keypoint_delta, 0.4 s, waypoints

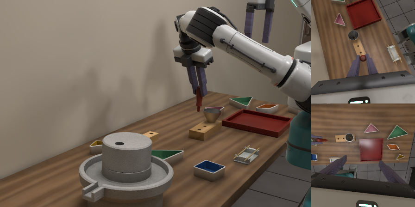R 394 203 1716, -1 100 0, 66 1 75, 128. L 174 364 1526, 27 91 31, 73 1 -68, 24. Base. Camera 553, 1 26 96, 100 -5 0

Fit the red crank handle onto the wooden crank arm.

R500500500500499500500499500 L449449379484499515519500483 B500500500
